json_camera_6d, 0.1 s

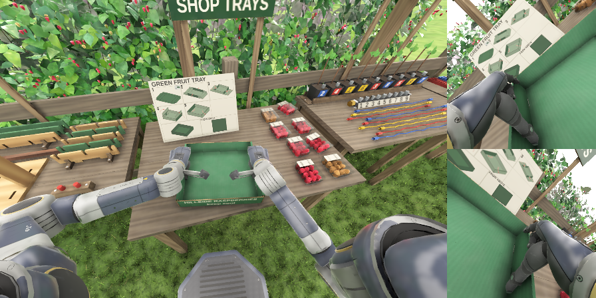R 122 49 666, 4 31 95, -5 -95 31, 86, tips 12 -27 116, 15 106 124, 6 44 74, -10 40 66, -22 39 59. L -158 53 665, -7 32 94, 0 95 -32, 88, tips 14 28 115, 15 -105 124, 6 -43 73, -10 -40 66, -22 -39 60. Base. Head -6 49. Camera 580, 0 -66 -75
{"right": {"position": [0.122, 0.049, 0.666], "rotation": [-0.998, 0.063, 0.020, -0.054, -0.949, 0.312], "gripper": 0.086, "thumb": [0.012, -0.027, 0.116], "index": [0.015, 0.106, 0.124], "middle": [0.006, 0.044, 0.074], "ring": [-0.010, 0.040, 0.066], "little": [-0.022, 0.039, 0.059]}, "left": {"position": [-0.158, 0.053, 0.665], "rotation": [0.998, 0.024, 0.062, -0.003, 0.946, -0.323], "gripper": 0.088, "thumb": [0.014, 0.028, 0.115], "index": [0.015, -0.105, 0.124], "middle": [0.006, -0.043, 0.073], "ring": [-0.010, -0.040, 0.066], "little": [-0.022, -0.039, 0.060]}, "base": [0.000, 0.000, 0.000], "head": [-0.099, 0.849]}

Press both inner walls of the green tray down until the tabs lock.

{"right": {"position": [0.133, 0.052, 0.676], "rotation": [-0.996, 0.074, 0.044, -0.053, -0.929, 0.366], "gripper": 0.070, "thumb": [-0.009, -0.013, 0.117], "index": [0.015, 0.106, 0.124], "middle": [0.006, 0.044, 0.074], "ring": [-0.010, 0.040, 0.066], "little": [-0.021, 0.039, 0.060]}, "left": {"position": [-0.170, 0.056, 0.675], "rotation": [0.996, 0.024, 0.087, 0.010, 0.927, -0.376], "gripper": 0.070, "thumb": [-0.008, 0.014, 0.117], "index": [0.015, -0.105, 0.124], "middle": [0.006, -0.043, 0.074], "ring": [-0.010, -0.040, 0.066], "little": [-0.021, -0.039, 0.059]}, "base": [0.000, 0.000, 0.000], "head": [-0.101, 0.848]}
